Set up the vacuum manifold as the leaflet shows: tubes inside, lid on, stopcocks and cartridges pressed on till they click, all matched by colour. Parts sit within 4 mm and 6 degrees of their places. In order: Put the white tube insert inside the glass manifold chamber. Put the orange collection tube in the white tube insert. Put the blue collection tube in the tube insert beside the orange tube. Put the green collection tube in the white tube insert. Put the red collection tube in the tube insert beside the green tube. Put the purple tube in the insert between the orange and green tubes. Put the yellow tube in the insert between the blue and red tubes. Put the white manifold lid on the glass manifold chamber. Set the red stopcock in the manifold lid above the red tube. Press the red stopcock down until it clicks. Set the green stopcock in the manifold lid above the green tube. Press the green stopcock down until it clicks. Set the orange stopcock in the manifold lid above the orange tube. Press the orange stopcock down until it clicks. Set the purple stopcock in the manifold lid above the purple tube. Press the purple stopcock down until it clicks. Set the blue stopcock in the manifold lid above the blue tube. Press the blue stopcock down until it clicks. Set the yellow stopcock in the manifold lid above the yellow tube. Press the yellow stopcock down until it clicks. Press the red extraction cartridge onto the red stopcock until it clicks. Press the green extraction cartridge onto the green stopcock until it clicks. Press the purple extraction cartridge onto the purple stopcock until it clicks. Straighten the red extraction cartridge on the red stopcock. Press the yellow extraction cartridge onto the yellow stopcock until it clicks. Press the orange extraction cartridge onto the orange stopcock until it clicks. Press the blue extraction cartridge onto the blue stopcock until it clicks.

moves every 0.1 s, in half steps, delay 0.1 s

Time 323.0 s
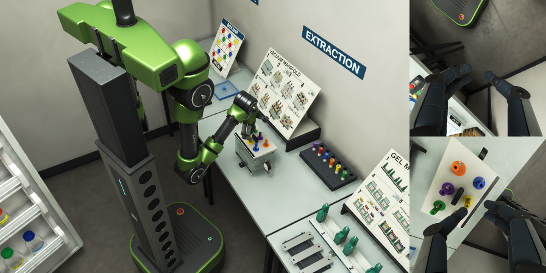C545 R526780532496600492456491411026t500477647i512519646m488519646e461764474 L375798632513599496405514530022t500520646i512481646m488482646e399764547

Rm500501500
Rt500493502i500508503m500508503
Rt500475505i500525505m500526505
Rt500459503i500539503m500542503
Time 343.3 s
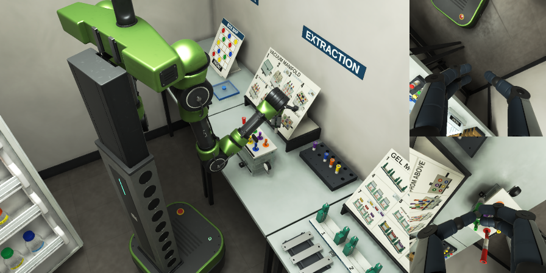C545 R554770543504599512474512404003t500489629i512509630m488509630e482764487 L375798632513599496405514530022t500520646i512481646m488482646e399763547

R400462557501478502500
R418476548501482502500
R446502531501488502500
R471518515501494502500
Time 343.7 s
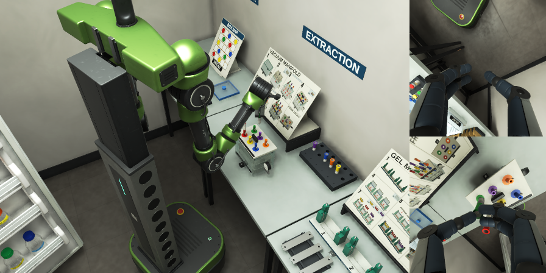C545 R537765553502599512486512402003t500489629i512509630m488509630e479764488 L375798632513599496405514530022t500520646i512481646m488482646e399763547

hold
hold
hold
R499500498502500499500
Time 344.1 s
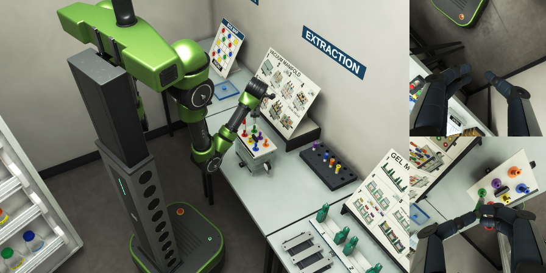C545 R535767554501599512488512401003t500489629i512509630m488509630e478764487 L375798632513599496405514530022t500520646i512481646m488482646e399763547

hold
hold
hold
hold
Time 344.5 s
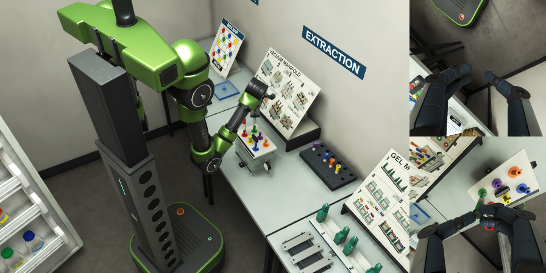C545 R535768554501599513488513402003t500489629i512509630m488509630e477765486 L375798632513599496405514530022t500520646i512481646m488482646e399763547

hold
R500500496
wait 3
R499510498502500499500
R499522498504500499500
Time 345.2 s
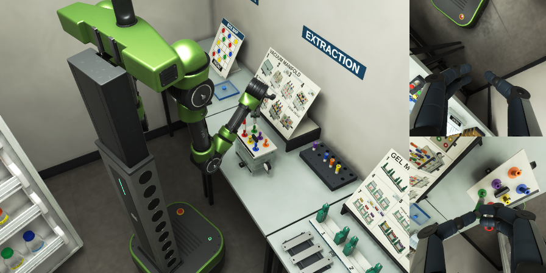C545 R535768554501599513488513402003t500489629i512509630m488509630e477765486 L375798632513599496405514530022t500520646i512481646m488482646e399763547

R497528497
R497526497
R497526497
R497530497
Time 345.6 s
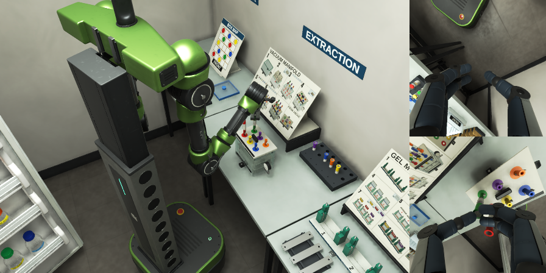C545 R535772554502599515488515402004t500489628i512509630m488509630e474765484 L375798632513599496405514530022t500520646i512481646m488482646e399763547

R497538497500500500500t500509495i500494497m500494497
R499540496t500512493i500492496m500492496
R498540494t500514492i500489495m500490495
R498536494t500519488i500486493m500486493
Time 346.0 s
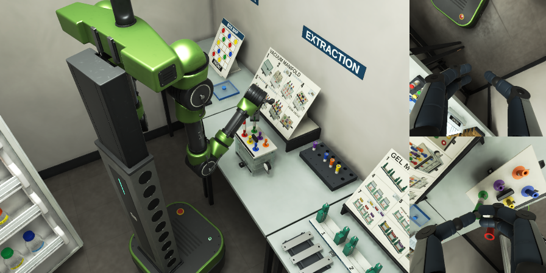C545 R535774554504599516488517402004t500488627i512509628m488509628e472765482 L374798632513599496405514530022t500520646i512481646m488482646e399763547

R500526496t500522485i500483491m500483491
R501516497t500524482i500482489m500482489
R504506499i500481489m500481489
R502498499
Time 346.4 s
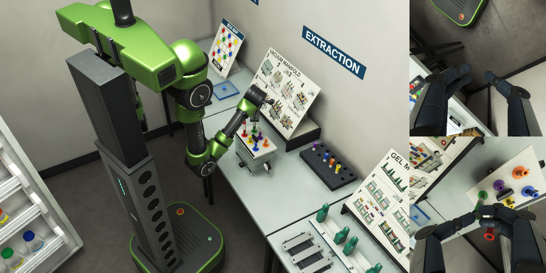C545 R535774554503599516488516402004t500488626i512509628m488509628e473765483 L375798632513599496405514530022t500520646i512481646m488482646e399764547

R501496497m500482489
Rt500523482i500482489
Rt500522484i500484490m500484490
Rt500520486i500485491m500485491
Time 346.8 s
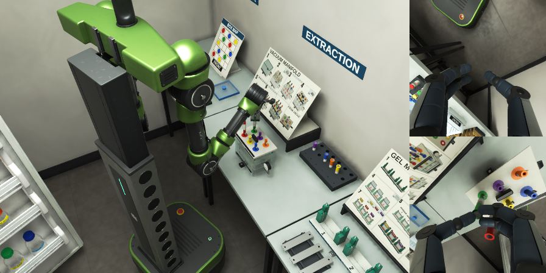C545 R535773554502599515488515402003t500488628i512509630m488509630e473765483 L375798632513599496405514530022t500520646i512481646m488482646e399764547

Rt500518488i500486492m500487492
Rt500516489i500488492m500488493
Rt500515490i500489493m500489493
Rt500513492i500490494m500490495
Ri500491495m500491495
Rt500509495i500493496m500493496
Rt500503498i500498499m500498499
Rt500499500i500501500m500501500
Rt500498500i500502500m500502500
Rt500496500i500504500m500504500
Rt500495500i500505500m500505500
Rt500489501i500511500m500511500
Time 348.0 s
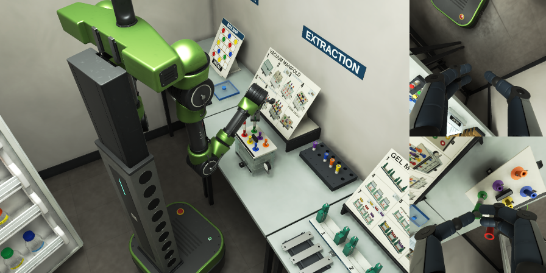C545 R536773554502599515488515402010t500485628i512512630m488512630e473765483 L375798632513599496405514530022t500520646i512481646m488482646e399763547

Rt500493501
hold
hold
hold
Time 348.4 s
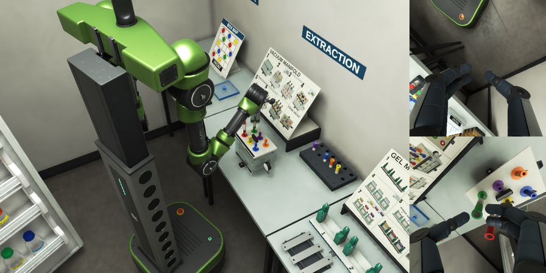C545 R536773554502599515488515402026t500478629i512521630m488521630e473765483 L375798632513599496405514530022t500520646i512481646m488482646e399763547

Rt500499500
R497494499
R499472496
R505454490500504500500
R530472467500514500500
R558508444498526501500
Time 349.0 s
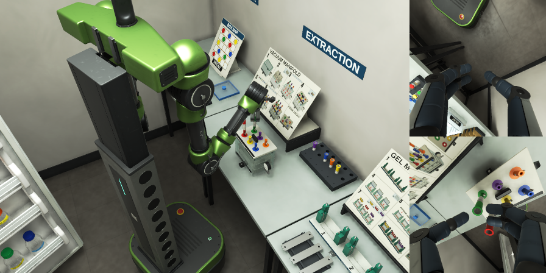C545 R536768553503599515487515402027t500477629i512521630m488521630e476765485 L375798632513599496405514530022t500520646i512481646m488482646e399763547

R585538438498532501500
R602552447498536501500
R614556461497536499500
R619558474497538499500
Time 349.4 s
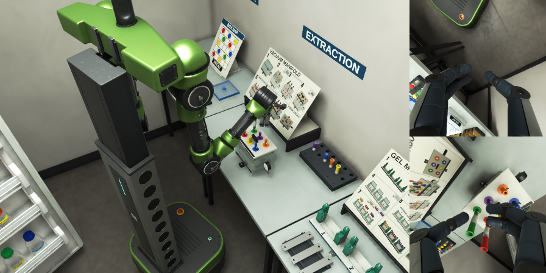C545 R552775543504599513467514407027t500477629i512521630m488521630e478765485 L375798632513599496405514530022t500520646i512481646m488482646e399763547

R621556486497538499500
R622554494498536501500
R622554501497530499500
R622554505499522498500
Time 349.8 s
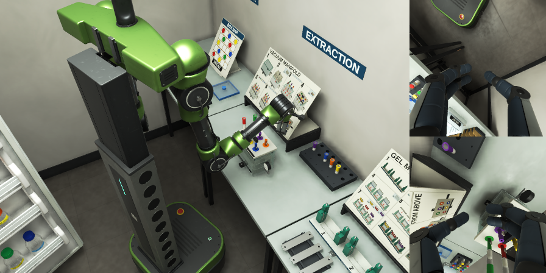C545 R574785541506599511447512416027t500477629i512521630m488521630e489763489 L375798632513599496405514530022t500520646i512481646m488482646e399763547

R621556508499512498500
R618558513
R613562517
R603566519
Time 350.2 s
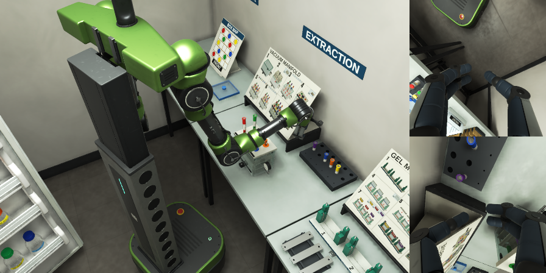C545 R596796543506599510441511420027t500477629i512521630m488521630e505758494 L375798632513599496405514530022t500520646i512481646m488482646e399763547

R578564515
R551556511
R524536506
hold
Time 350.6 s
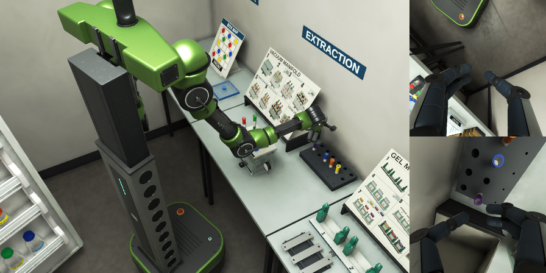C545 R609807545506599509441511420027t500477629i512521630m488521630e514753497 L375798632513599496405514530022t500520646i512481646m488482646e399763547

hold
hold
hold
hold
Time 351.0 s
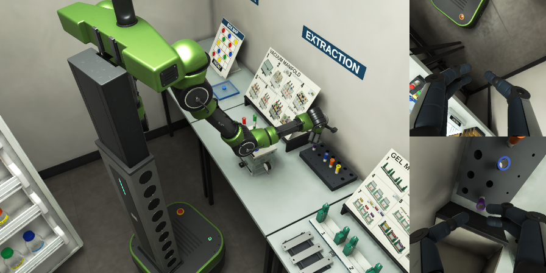C545 R610808545507599510441512420027t500477629i512521630m488521630e514753497 L375798632513599496405514530022t500520646i512481646m488482646e399763547

hold
hold
hold
R498498501
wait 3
R497514499500502500500
R495532498
R495542498
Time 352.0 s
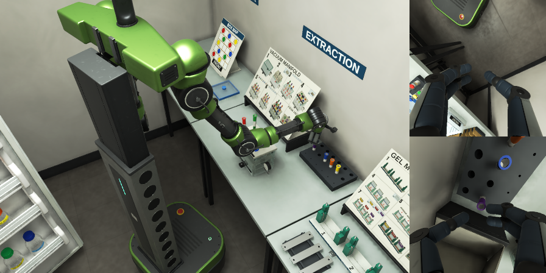C545 R610810546507599510440512421027t500477629i512521630m488521630e514753497 L375798632513599496405514530022t500520646i512481646m488482646e399763547

R497538499
R497524499
R497510499
hold
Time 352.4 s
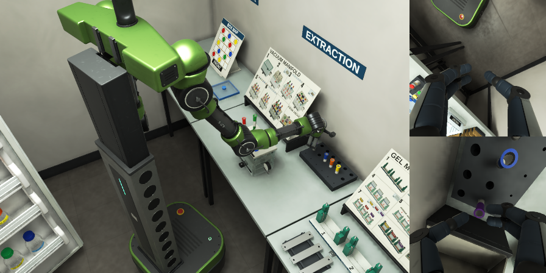C545 R609816545507599510440512421027t500477629i512521630m488521630e514753497 L375798632513599496405514530022t500520646i512481646m488482646e399763547

hold
Rt500504500i500496500m500496500
Rt500505500i500495500
Rm500496500
Rt500505500i500495500m500496500
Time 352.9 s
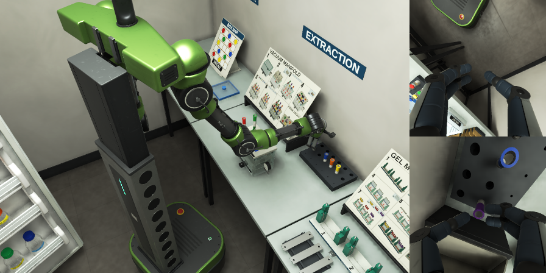C545 R609816545507599510440512421020t500481629i512518630m488518630e514753497 L375798632513599496405514530022t500520646i512481646m488482646e399763547

Rt500505500i500495500m500496500
Ri500495500m500496500
Rt500505500i500495500m500496500
Rm500496500
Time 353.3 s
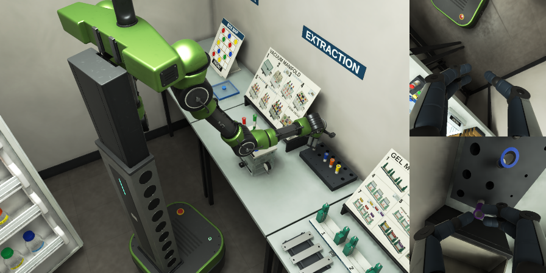C545 R609816545507599510440512421010t500486629i512513630m488514630e514753497 L375798632513599496405514530022t500520646i512481646m488482646e399763547

Rt500503498i500498499m500498499
hold
R499494498t500503498i500497498m500498499
R499472498i500497499
